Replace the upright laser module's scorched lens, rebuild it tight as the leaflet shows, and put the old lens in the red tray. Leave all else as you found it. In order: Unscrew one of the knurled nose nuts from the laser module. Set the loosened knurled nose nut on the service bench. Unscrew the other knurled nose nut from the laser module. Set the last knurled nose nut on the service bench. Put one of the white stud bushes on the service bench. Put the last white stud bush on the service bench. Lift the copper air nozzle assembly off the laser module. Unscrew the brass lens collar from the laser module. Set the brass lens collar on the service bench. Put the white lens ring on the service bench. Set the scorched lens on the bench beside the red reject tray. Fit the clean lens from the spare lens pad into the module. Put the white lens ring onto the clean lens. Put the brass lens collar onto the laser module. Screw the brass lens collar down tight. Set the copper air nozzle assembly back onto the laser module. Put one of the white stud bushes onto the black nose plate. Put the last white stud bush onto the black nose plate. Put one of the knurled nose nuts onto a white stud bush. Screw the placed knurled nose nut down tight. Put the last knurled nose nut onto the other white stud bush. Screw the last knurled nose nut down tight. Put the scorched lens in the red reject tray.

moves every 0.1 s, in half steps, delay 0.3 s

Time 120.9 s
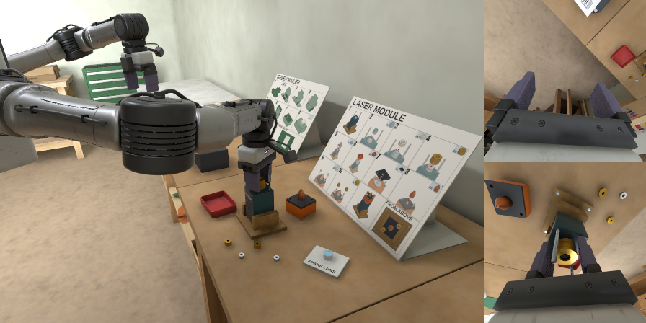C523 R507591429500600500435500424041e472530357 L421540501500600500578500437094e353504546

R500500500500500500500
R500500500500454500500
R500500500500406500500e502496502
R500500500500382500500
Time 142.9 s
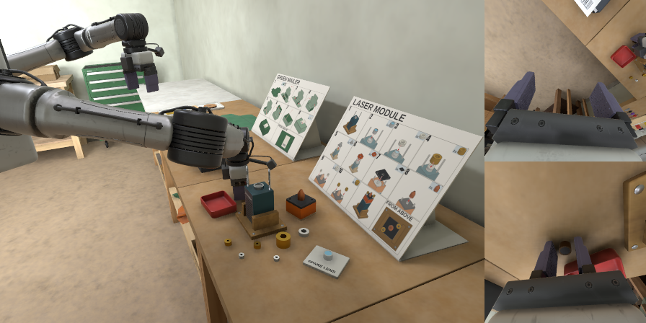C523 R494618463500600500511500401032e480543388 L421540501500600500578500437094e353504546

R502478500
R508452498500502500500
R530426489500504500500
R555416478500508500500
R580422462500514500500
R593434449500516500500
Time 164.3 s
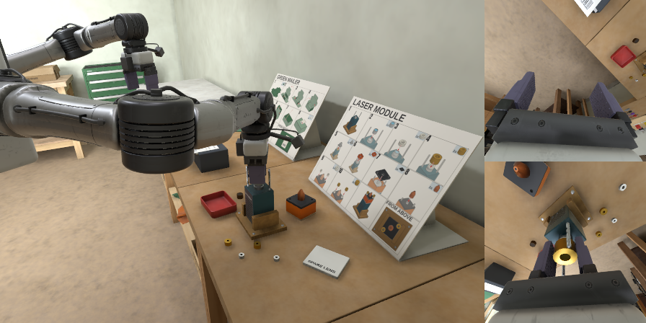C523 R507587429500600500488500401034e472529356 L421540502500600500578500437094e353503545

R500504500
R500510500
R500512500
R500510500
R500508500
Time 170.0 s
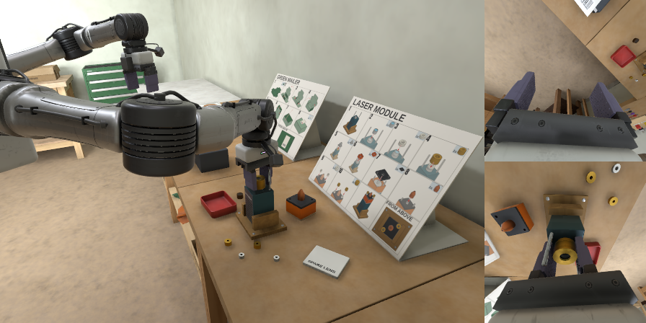C523 R507591429500600500414500449034e472530357 L421540501500600500578500437094e353503545

R498500500500406500500
R498502498500382500500
R500500498500378500500
R502500498500380500500
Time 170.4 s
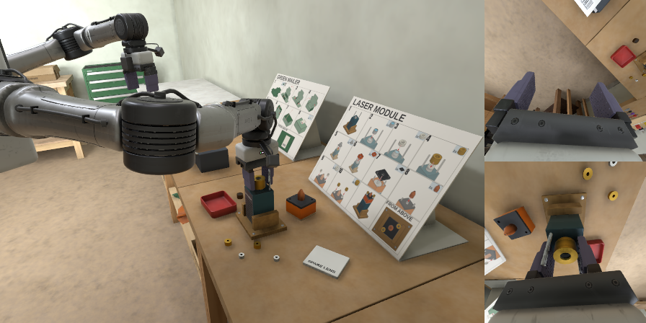C523 R507591429500600500416500446041e472530357 L421540502500600500578500437094e353503545

R500500498500386500500
R500500498500418500500
R500500500500454500485
R500500500500478500500
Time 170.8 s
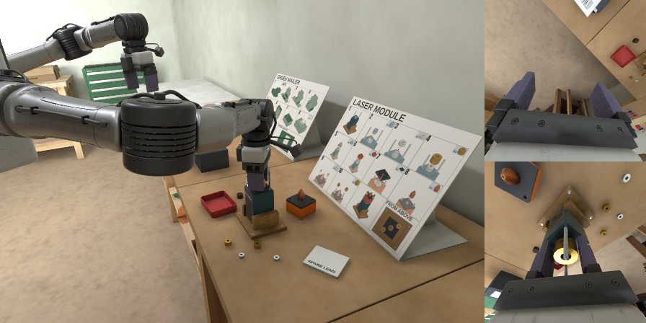C523 R507591429500600500487500401041e472530357 L421540502500600500578500437094e353503545

R500500500500500500500
R500500500500548500500e502492500
R500500502500594500500
R500500502500618500500
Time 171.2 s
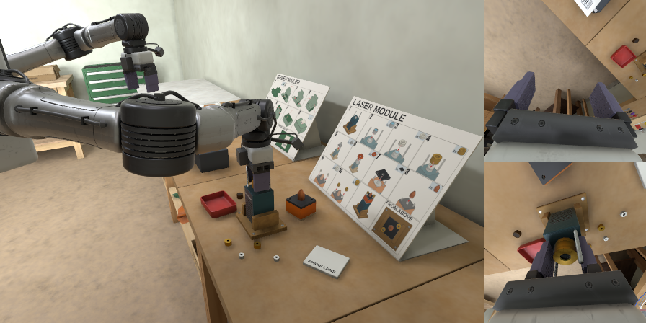C523 R507591429500600500529500404041e472530357 L421540502500600500578500437094e353503545

R500500502500622500500
R500500502500620500490
R500500502500614500500
R500500502500582500500
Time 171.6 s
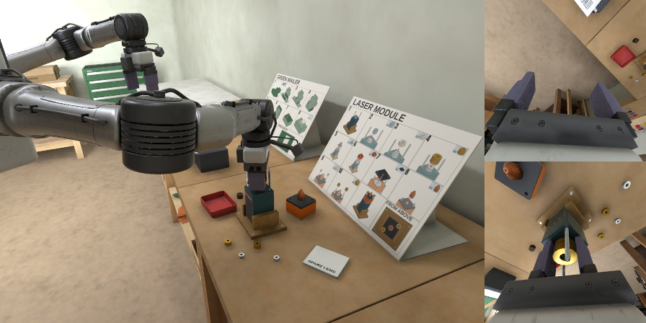C523 R507591429500600500474500404034e472529357 L421540501500600500578500437094e353503545

R500500502500546500510
R500500502500522500507
R500500502500500500500
R500500500500452500500
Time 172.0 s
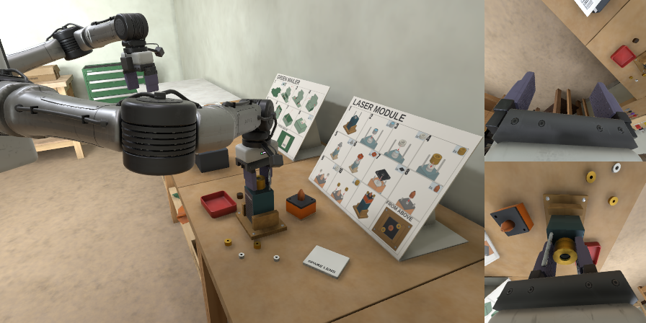C523 R507591429500600500416500445034e472530357 L421540501500600500578500437094e353503545

R500500500500406500500
R500500498500382500500
R500500498500378500500
R500500498500380500500e502494500
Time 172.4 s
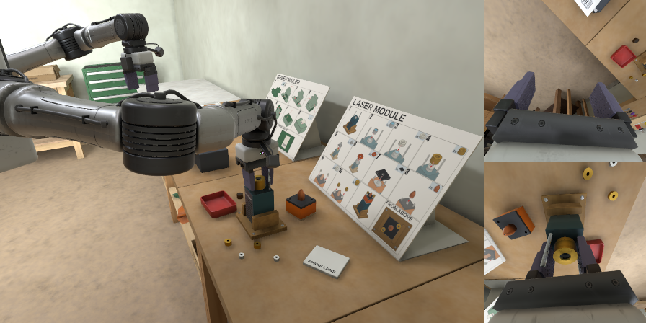C523 R507591429500600500416500445041e472530357 L421540502500600500578500437094e353503545

R500500498500388500500
R500498500500418500500
R500500500500452500485
R500500502500480500500
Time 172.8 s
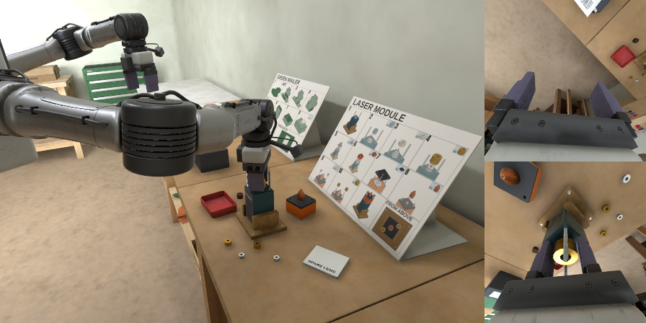C523 R507591429500600500487500401041e472530357 L421540502500600500578500437094e353503545

R500500500500494500500
R500500500500498500500
hold
hold
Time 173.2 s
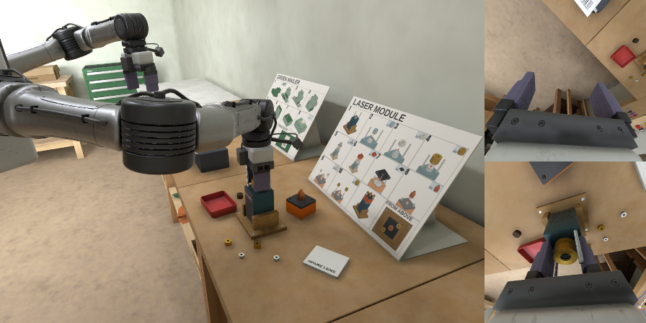C523 R507591429500600500528500404041e472530357 L421540502500600500578500437094e353503545

hold
hold
hold
R498500502502550500500
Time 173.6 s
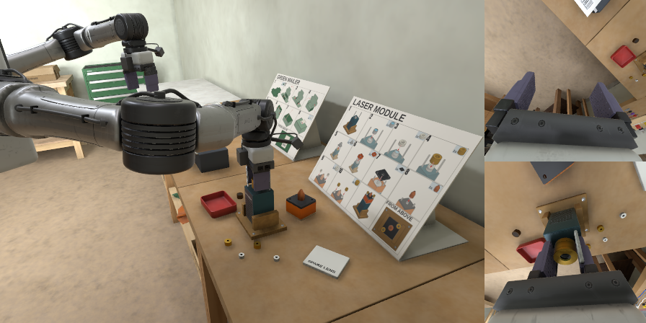C523 R507591429500600500529500404034e472530357 L421540501500600500578500437094e353503545

R498500502502600500500
R498500502500620500500
R500500502500620500500
R500500502500620500500
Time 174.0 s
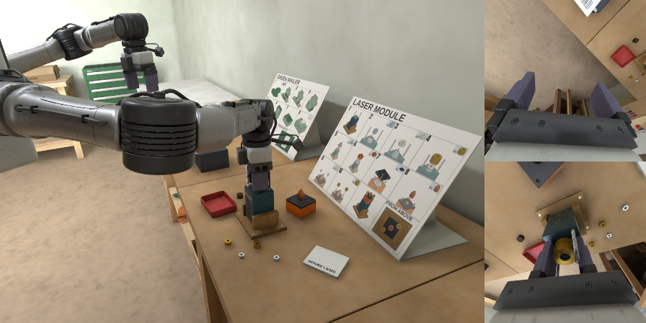C523 R507591429500600500506500400034e472530357 L421540501500600500578500437094e353503545

R500500502500614500500
R500500502500582500500
R500500502500548500510
R500500502500522500507
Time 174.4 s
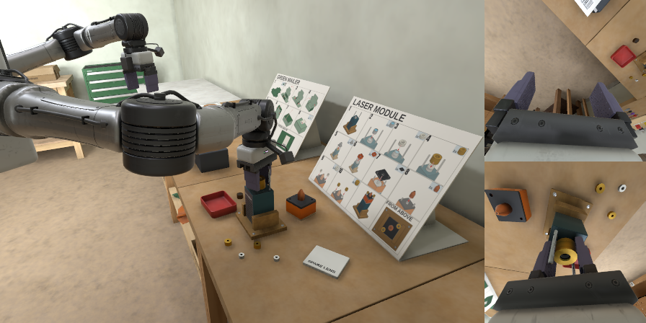C523 R507591429500600500428500431034e472530357 L421540501500600500578500437094e353503545

R500500502500500500500
R500500502500452500500e502492500
R498500498500406500500
R500498498500382500500
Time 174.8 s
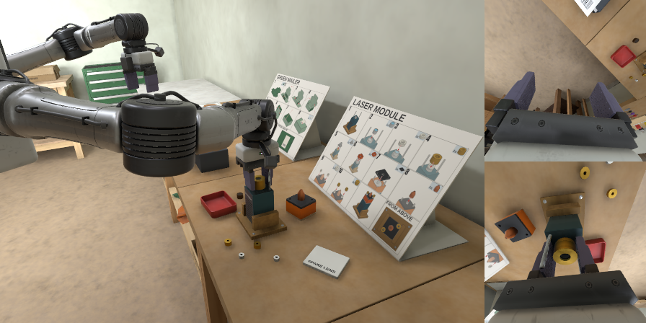C523 R508591429500600500410500457041e472530357 L421540501500600500578500437094e353503545

R500502498500378500500
R500500500500380500500
R500500498500386500500
R500500498500418500500
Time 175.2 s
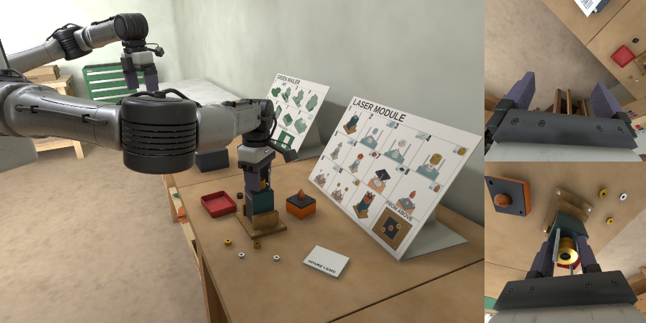C523 R507591429500600500456500410041e472530357 L421540501500600500578500437094e353503545

R500500500500454500485
R500500500500478500500
R500500500500500500500
R500500500500548500500
